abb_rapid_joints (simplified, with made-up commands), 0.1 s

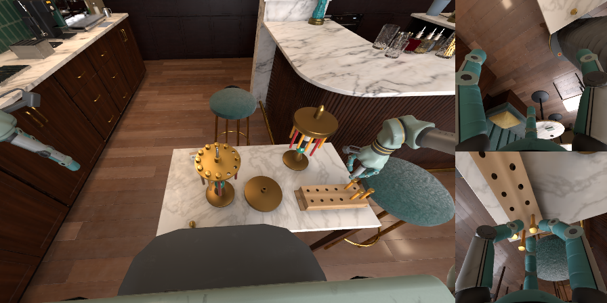R joints 87 70 -114 78 -106 75 -141, 448 -544 174, 0 0 -100, 62 -78 0, 29, tips 0 -22 146, 20 11 147, -19 11 147. L joints 137 78 -114 122 -117 131 -93, 334 399 461, 0 0 -100, 0 -100 0, 142, tips 0 82 147, 71 -41 147, -71 -41 147. Torso joints 467. Base. Camera 102 -5 759, 64 -4 -76, -6 -100 0
T_ROB_R: MoveAbsJ [87.0,69.7,-113.5,78.5,-106.4,75.1,-141.4], v10, fine, tool0;
T_ROB_R: g_MoveTo 28.6;
T_ROB_R: Set_thumb [0.0,-22.1,146.5];
T_ROB_R: Set_index [19.6,11.2,146.5];
T_ROB_R: Set_middle [-19.4,10.8,146.5];
T_ROB_L: MoveAbsJ [137.3,77.7,-113.8,122.1,-117.3,130.7,-92.6], v10, fine, tool0;
T_ROB_L: g_MoveTo 142.1;
T_ROB_L: Set_thumb [0.0,82.0,146.6];
T_ROB_L: Set_index [71.1,-41.0,146.5];
T_ROB_L: Set_middle [-71.1,-41.0,146.5];
Set_torso [466.9];
Set_base [0.0,0.0,0.0];

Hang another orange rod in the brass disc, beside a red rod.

T_ROB_R: MoveAbsJ [84.5,69.6,-113.1,72.3,-103.2,73.4,-148.0], v300, fine, tool0;
T_ROB_R: g_MoveTo 28.8;
T_ROB_R: Set_thumb [0.0,-22.4,146.6];
T_ROB_R: Set_index [19.1,11.6,146.5];
T_ROB_R: Set_middle [-19.6,10.8,146.5];
Set_base [0.0,0.1,0.0];
